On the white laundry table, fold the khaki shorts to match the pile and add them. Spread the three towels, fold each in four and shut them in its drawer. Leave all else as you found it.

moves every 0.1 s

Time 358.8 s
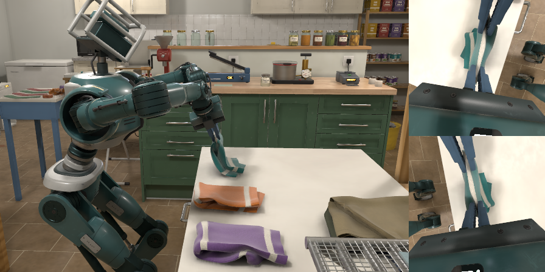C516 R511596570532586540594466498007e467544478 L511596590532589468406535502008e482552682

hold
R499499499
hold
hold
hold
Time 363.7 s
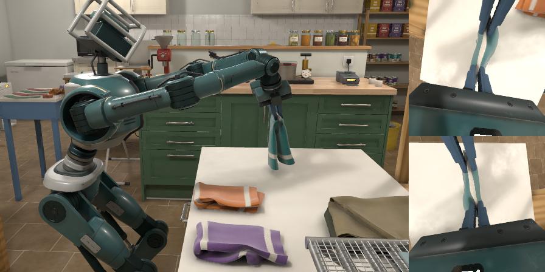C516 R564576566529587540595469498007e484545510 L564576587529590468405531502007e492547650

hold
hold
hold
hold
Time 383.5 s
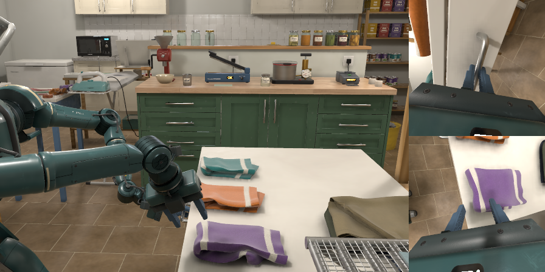C516 R492606442534586539594466495055e409557382 L487650535595531495469595501012e408586590

L489499500
L489499500
L489499500
L490499500
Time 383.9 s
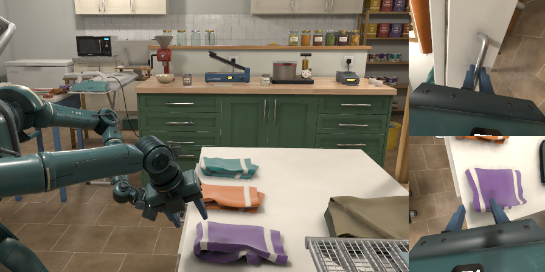C516 R492606442534586539594466495055e409557382 L482650535595531495469595501012e406587592

L493499500
hold
hold
hold
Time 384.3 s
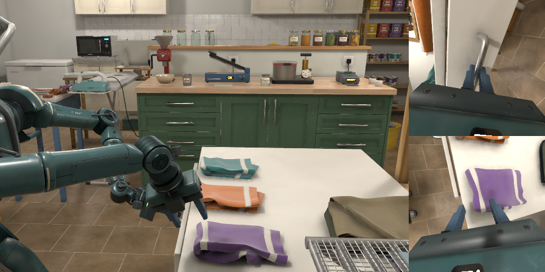C516 R492606442534586539594466495055e409557382 L481650536595531495469595501012e405587593

L489499500
L478499501e494499506
L473499501e493499507
L474499501e492501507
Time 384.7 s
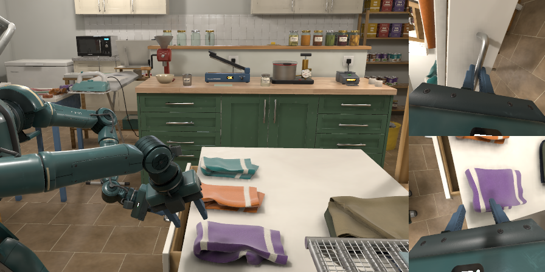C516 R492606442534586539594466495055e409557382 L472650536595531495469595501012e403587595

L475499501e492501507
L475499501
L475499501
L475499501
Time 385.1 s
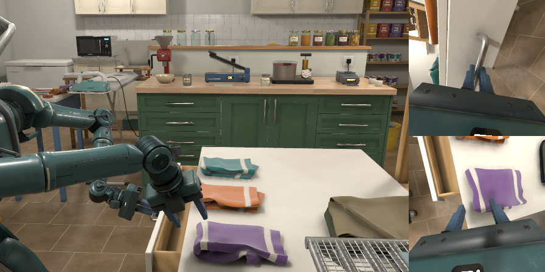C516 R492606442534586539594466495055e409557382 L461650537595531495469595501012e399588598

L474499501
L474499501
L475499500
L475498500e487506507
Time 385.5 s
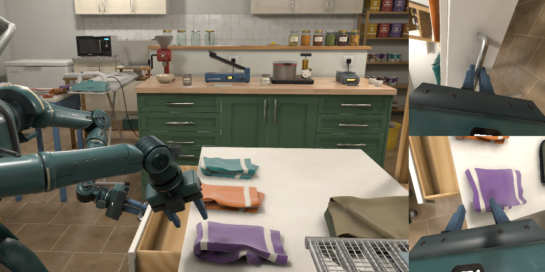C516 R492606442534586539594466495055e409557382 L452651537595531495469595501012e395589600

L474498500
L475498500
L475498500
L476498500
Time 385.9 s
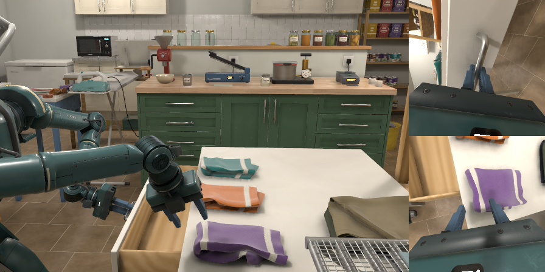C516 R492606442534586539594466495055e409557382 L439651538595531495469595501012e390592603

L485498500
L495498499
hold
hold
L493498499
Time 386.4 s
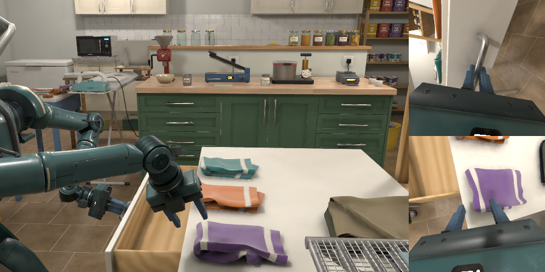C516 R492606442534586539594466495055e409557382 L437651538595531495469595501012e388592604

L486498499e490504504
L483498500
L484498499
L490498499
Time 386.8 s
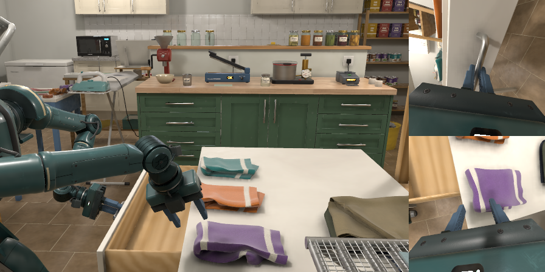C516 R492606442534586539594466495055e409557382 L431651538595531495469595502012e385594605

hold
hold
hold
L493498499
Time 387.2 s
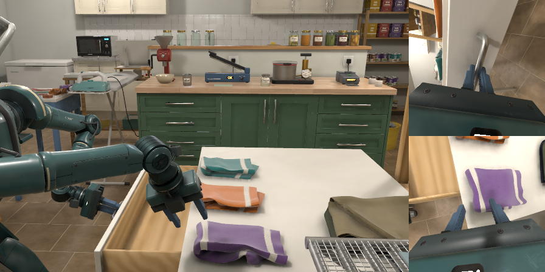C516 R492606442534586539594466495055e409557382 L430651539595531495469595502012e385594605

L488498499
L485498499
L486497499
L491497499
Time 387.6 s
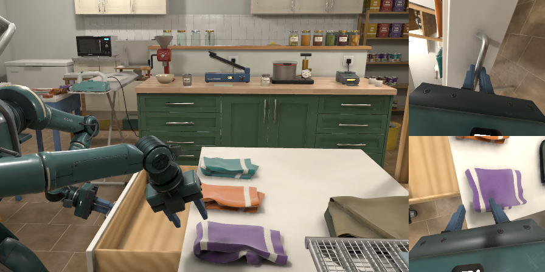C516 R492606442534586539594466495055e409557382 L424651539595531495469595502012e383595605

L497497499500500500500
hold
hold
L494497499
L489497499
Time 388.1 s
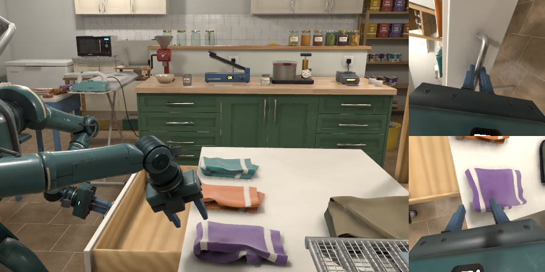C516 R492606442534586539594466495055e409557382 L423651539595531495469595501012e382595605

L486497499e491504502
L487497499e489504503
L492497499
hold
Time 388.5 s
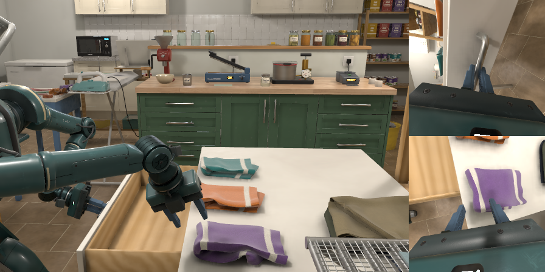C516 R492606442534586539594466495055e409557382 L419651539595531495469595501012e379597606

hold
L494497499
L489497499
L487497499
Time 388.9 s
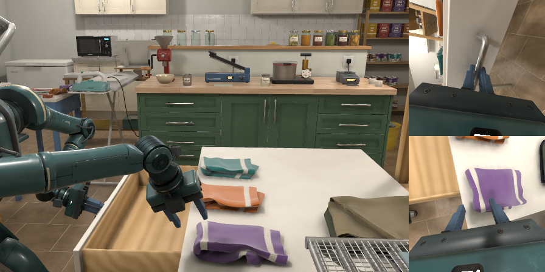C516 R492606442534586539594466495055e409557382 L416651539595531495469595501012e378597606

L489497499
L493497499
hold
hold
hold
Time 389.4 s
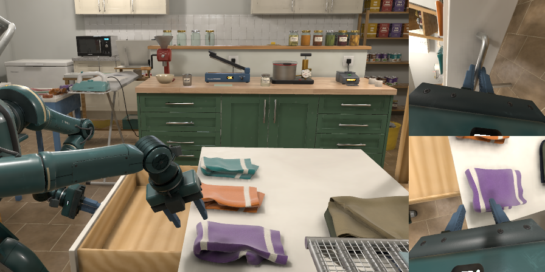C516 R492606442534586539594466495055e409557382 L414651539595531495469595501012e377598606

L494497499
L490497499
L488497499e491503502
L489497499e490503502
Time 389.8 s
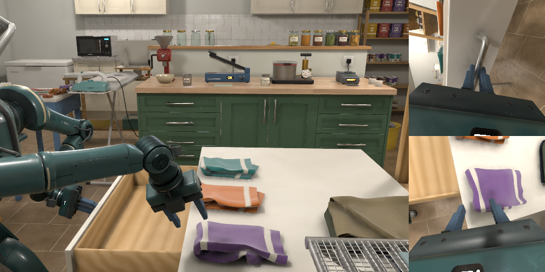C516 R492606442534586539594466495055e409557382 L411651540595531495469595501012e375599607

L492497499
hold
hold
L495497499
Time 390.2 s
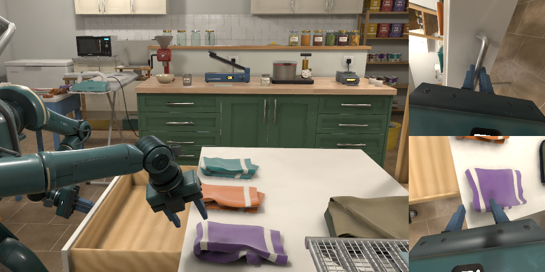C516 R492606442534586539594466495055e409557382 L409651540595531495469595501012e374599607

L490497499e492502502
L488497499e489502502
L488497499e491502501
hold
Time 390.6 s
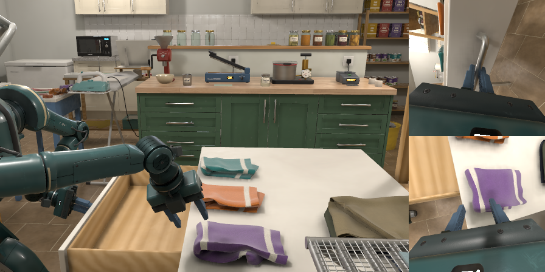C516 R492607442533586539594466495055e409557382 L407651540595531495469595501012e371600607

L489497499
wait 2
L495498499
R499499500500500500500 L500499500
L501499500
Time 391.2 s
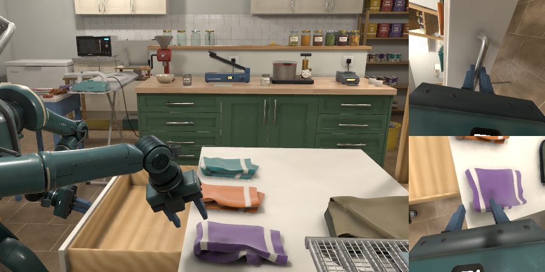C516 R492606442534586539594466495055e409557382 L407651540595531495469595501012e371600607

hold
hold
hold
L500499500500501500510
L501499500500501500505
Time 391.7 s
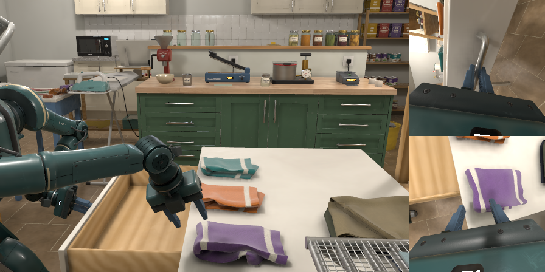C516 R492607442533586539594466495055e409557382 L407651540595531495469595501016e371599607

hold
hold
L499501500500500500516
hold
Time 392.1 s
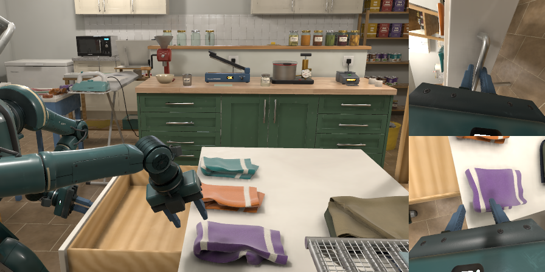C516 R492607442533586539594466495055e410557382 L407651540595531495469595501017e371599608

hold
hold
hold
hold
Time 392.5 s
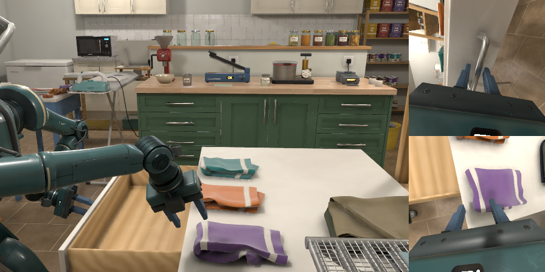C516 R492607442533586539594466495055e410557382 L407651540595531495469595501033e371599608

hold
hold
L497499500
L492497500
L485495501
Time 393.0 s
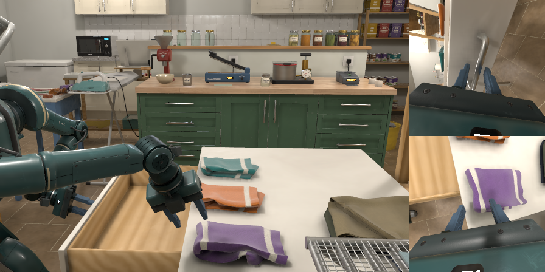C516 R492607442533586539594466495055e410557382 L406650540595531495469595502033e370599608

L478493502e487501503
L480493501e486501503
Le492501501
hold
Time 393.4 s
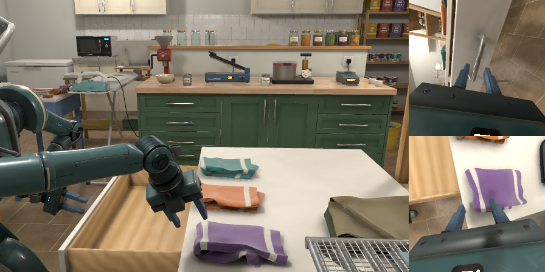C516 R492606442533586539594466495055e409557382 L398648540595531495469595501033e366600609

L500500500
hold
R500498500 L500498500
R500492500e500490500 L500493500e500493500
R500485500e500482500 L500485500e501485499
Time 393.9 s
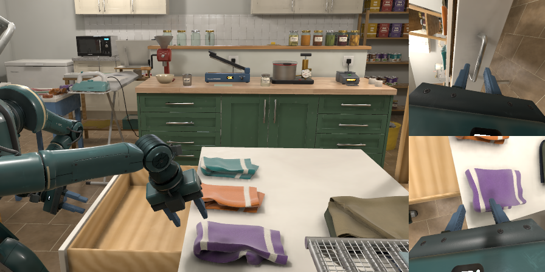C516 R492606442533586539594466495055e409555382 L398647540595531495469595502033e365598609

R499478500e500478500 L500479500e500479500
R499475500e500477500 L500474500e499477501
R500477500e500479500 L500476500e499478501
R500479500e500480500 L500479500e500480500
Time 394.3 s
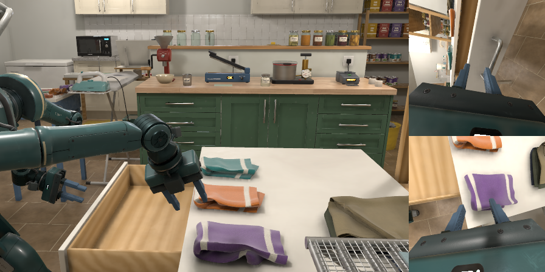C516 R492595442534586539594466495055e409545382 L398637540595531495469595502033e365589609

R500481500e500481500 L500481500e500481500
R500482500e500481500 L500482500e500482500
R500482500e500482500 L500482500e500482500
R500482500e500482500 L500483500e500482499
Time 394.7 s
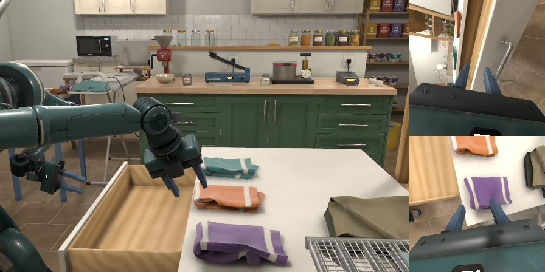C516 R492587442533586539594466495055e409537382 L398629540595531495469595502033e365580609

R500483500e500481500 L500483500e500481499
R500486500e501482500 L500486500e501483498
R500493500e500490500 L500493500e501490498
L500498500
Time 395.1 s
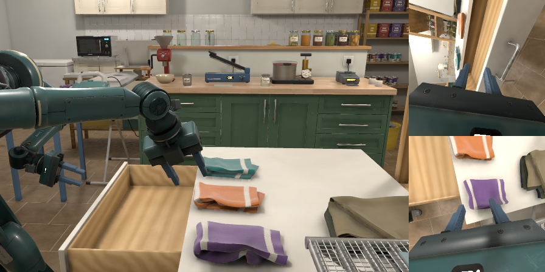C516 R492580442533586539594466495055e409530382 L398622540595531495469595501033e366573609

hold
hold
hold
R500503500 L513499499
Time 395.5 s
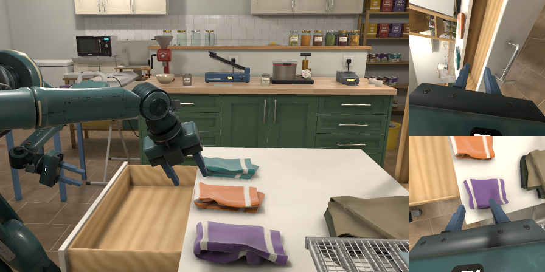C516 R492580442533586539594466495055e409530382 L398622540595531495469595501033e366573609

R500506500 L526499498
R500508500 L531499497
R500508500 L530499496
R500508500 L529499496
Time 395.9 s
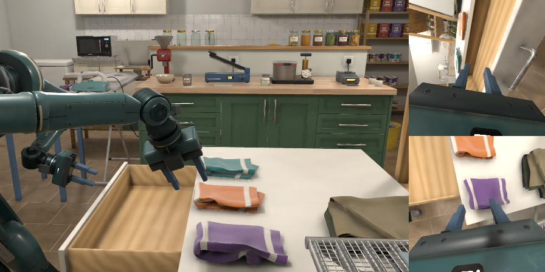C516 R492583442533586539594466495055e410532382 L409621539595531495469595502033e369572609

R500508500 L529498495500500501500
R500508500 L529498494501500504500
R500507500 L528497493501500507500e515495498
R500507500 L527496491500500508500e517495497
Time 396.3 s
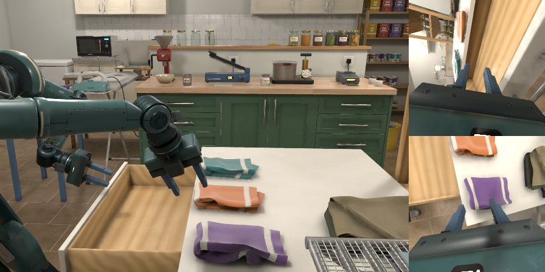C516 R492587442533586539594466495055e410533382 L422621537594535495465594502033e374570608

R500507500 L527495488500500508500e517497495
R500507500 L527495486501500508500e519499493
R500507500 L526494485501501508500
R500507500 L526493485500500508500
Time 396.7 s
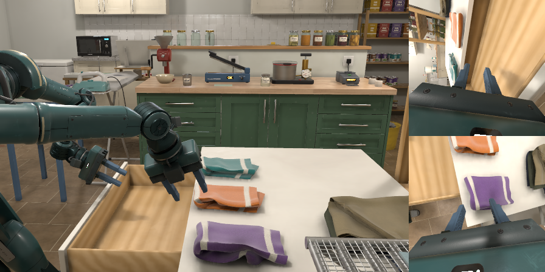C516 R492590442533586539594466495055e410535382 L436618531588547495453588503033e383570605

R500507500 L526493484500500508500
R500507500 L525494481499501508500
R500507500 L524493478497501509500
R500507500 L524492474496500510500
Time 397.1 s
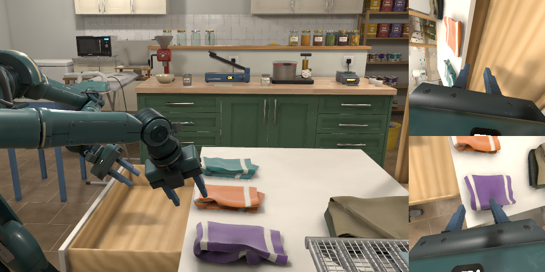C516 R492593442533586539594466495055e410536383 L446616524582557494443582502033e393569599

R500507500 L523491471496501511500
R500507500 L523490468496501511500e531494475
R500507500 L522490467496501510500
R500507500 L522490466496501510500
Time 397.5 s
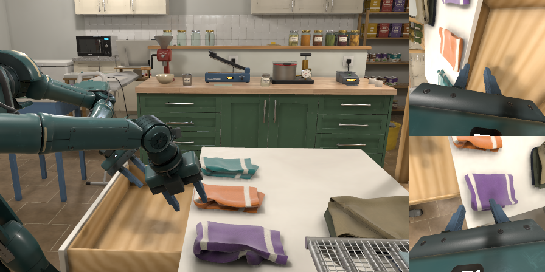C516 R492597442533586539594466495055e410538383 L458611508571570489430571497033e406568589

R500507500 L522492466496501510500
R500507500 L522493467496501510500
R500507500 L522495469496501510505
R500506500 L522496470497502508500
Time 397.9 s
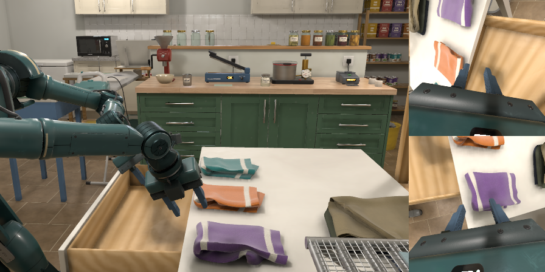C516 R492600442533586539594466495055e410539383 L468608494559579483419559495038e416566575

R500506500 L522497471498504507504
R500506500 L523498473498505507500
R500506500 L523498473497504506504
R499506500 L522498473497504506500
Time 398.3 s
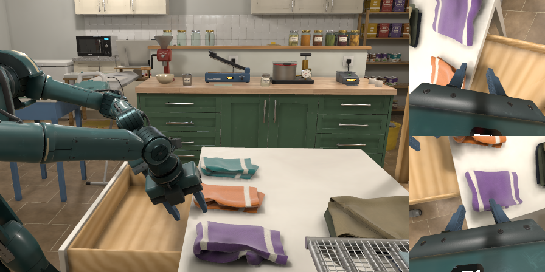C516 R492602442533586539594466495055e411541383 L476607483549584478413550498046e422565563

R499506500 L522498474497505506505
R500506500 L522498474498505506500
R500505500 L522499474498504507504
R500505500 L522499475497504507500
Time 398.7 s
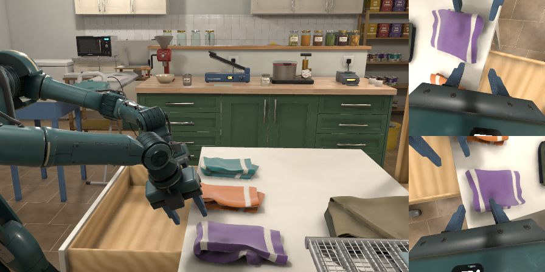C516 R492605442533586539594466495055e411542383 L487607469537588471408539503055e426562548

R500505500 L521499477498504505500
R500503500 L513500486499502503500
hold
hold
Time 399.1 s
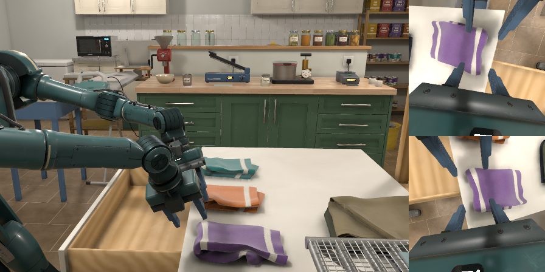C516 R492606442533586539594466495055e411543384 L493607463530590468406533505055e427560537

R500500500
hold
hold
R499500501 L499500501
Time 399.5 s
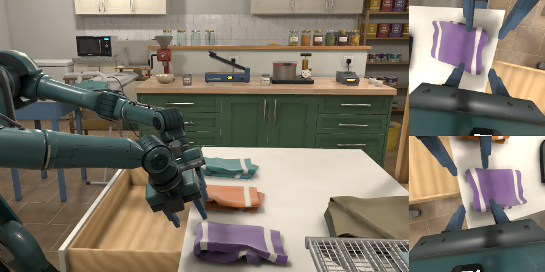C516 R492606442533586539594466495055e411543384 L493606463531590468406534505055e427560537

R498500502 L498500503 B502498500
R496500504 L496500505 B504496500
R495500506 L495500506 B506495500
R494500508 L493500507 B507493500
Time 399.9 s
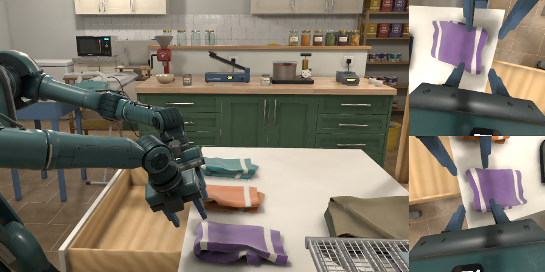C516 R492606442534586539594466495055e412542382 L493606463531590468406534505055e428561539

R492500510 L492501509 B508491500
R491500510 L491501510e499501516 B510490500
R491500510 L490500511e499500517 B510490499
R491500511 L491500511e498500517 B510490499
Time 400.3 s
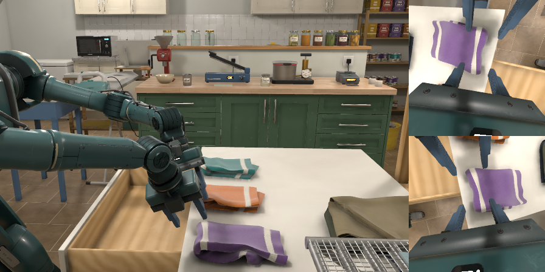C516 R492606442534586539594466495055e416541377 L493606463531589468406534505055e431562542

R490500511 L490501511 B510490500
R490500510 L490500510 B510491500
R492500510e502494501 L492501509 B509492500
R493499508 L493500508 B508493500
